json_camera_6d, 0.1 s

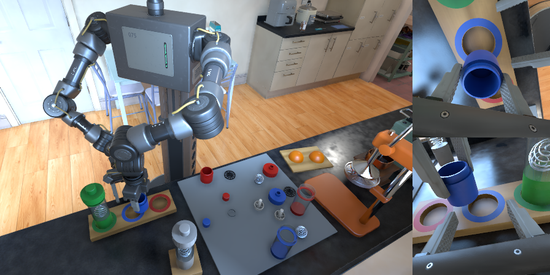R -299 225 915, 39 83 -40, -90 25 -36, 74. L -243 229 863, -5 76 65, 14 -64 75, 56. Base. Camera 835, 5 -76 -65
{"right": {"position": [-0.299, 0.225, 0.915], "rotation": [0.201, -0.506, -0.839, -0.898, 0.247, -0.364], "gripper": 0.074}, "left": {"position": [-0.243, 0.229, 0.863], "rotation": [-0.989, -0.127, 0.070, 0.136, -0.643, 0.754], "gripper": 0.056}, "base": [0.000, 0.000, 0.000]}

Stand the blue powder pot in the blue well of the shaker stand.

{"right": {"position": [-0.299, 0.225, 0.915], "rotation": [0.201, -0.506, -0.839, -0.898, 0.247, -0.364], "gripper": 0.074}, "left": {"position": [-0.266, 0.240, 0.860], "rotation": [-0.997, -0.078, 0.011, 0.059, -0.646, 0.761], "gripper": 0.051}, "base": [0.000, 0.000, 0.000]}
